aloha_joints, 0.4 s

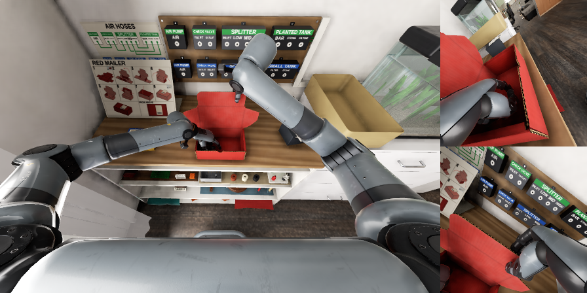R joints 50 34 -38 107 33 -95 59, 617 -68 1059, -2 7 -100, 100 -3 -3, 10, tips 17 34 124, 25 62 125, 6 58 125, -13 57 121. L joints 48 50 -69 100 77 -44 -20, 534 65 814, -2 4 -100, -28 96 4, 0, tips 36 -77 94, 30 -110 120, 6 -40 65, -13 -38 59. Torso joints 680. Base. Head 0 55. Camera 119 0 1424, 57 0 -82, 0 -100 0
[0.837, 0.878, -1.196, 1.753, 1.336, -0.768, -0.356, 0.00, 0.036, -0.077, 0.094, 0.030, -0.110, 0.120, 0.006, -0.040, 0.065, -0.013, -0.038, 0.059, 0.868, 0.589, -0.667, 1.872, 0.585, -1.655, 1.029, 0.10, 0.017, 0.034, 0.124, 0.025, 0.062, 0.125, 0.006, 0.058, 0.125, -0.013, 0.057, 0.121, 0.680, 0.000, 0.000, 0.000, -0.002, 0.961]

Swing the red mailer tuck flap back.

[0.849, 0.855, -1.224, 1.727, 1.302, -0.799, -0.329, 0.00, 0.036, -0.078, 0.095, 0.029, -0.098, 0.124, 0.006, -0.040, 0.065, -0.013, -0.038, 0.059, 0.869, 0.589, -0.667, 1.863, 0.588, -1.644, 1.018, 0.00, 0.017, 0.037, 0.123, 0.025, 0.054, 0.125, 0.006, 0.053, 0.124, -0.013, 0.053, 0.121, 0.679, 0.000, 0.000, 0.000, -0.001, 0.961]
